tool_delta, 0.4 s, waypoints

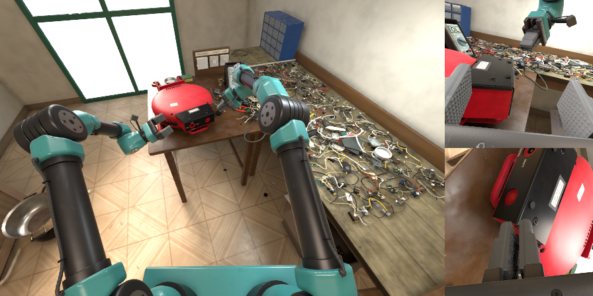R -10 567 776, -74 68 1, -66 -73 17, 6. L -270 577 666, 83 -26 50, 51 0 -86, 94. Camera 739, 0 75 66, 100 0 0

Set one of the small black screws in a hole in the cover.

R531559547456499570498 L500500500
